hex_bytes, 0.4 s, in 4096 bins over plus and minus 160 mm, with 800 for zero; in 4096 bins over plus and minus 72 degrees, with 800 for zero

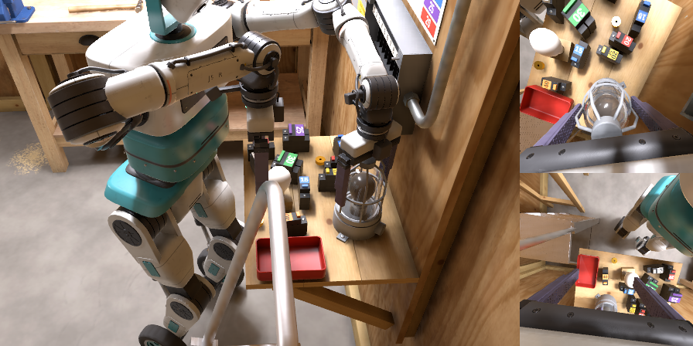R -9 676 735, 0 100 0, -4 0 100, 128. L 218 784 775, 0 100 0, 84 0 55, 115. Base. Camera 902, -1 69 73, 100 2 0

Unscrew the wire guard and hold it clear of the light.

80080080080080080000080180780480480280C44A800800800
